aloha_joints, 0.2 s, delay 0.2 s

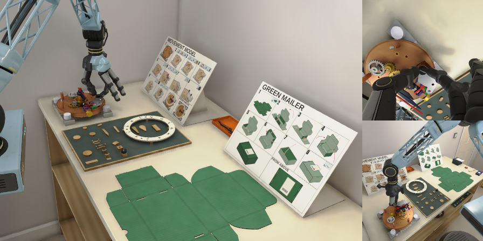R joints -37 41 25 98 -22 46 106, 458 569 86, 0 0 -100, 83 -56 0, 15, tips 0 -19 176, 30 106 171, 0 20 179, -30 106 171. Torso joints 524. Base. Camera 290 -1028 804, 29 83 -47, 95 -31 5
[-0.652, 0.717, 0.428, 1.706, -0.385, 0.805, 1.847, 0.10, 0.000, -0.019, 0.176, 0.030, 0.106, 0.171, 0.000, 0.020, 0.179, -0.030, 0.106, 0.171, 0.524, 0.000, 0.000, 0.000]

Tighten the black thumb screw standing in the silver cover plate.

[-0.513, 0.769, 0.631, 1.710, -0.570, 0.854, 1.161, 0.15, 0.000, -0.024, 0.175, 0.030, 0.107, 0.170, 0.000, 0.022, 0.178, -0.030, 0.106, 0.171, 0.524, 0.000, 0.000, 0.000]
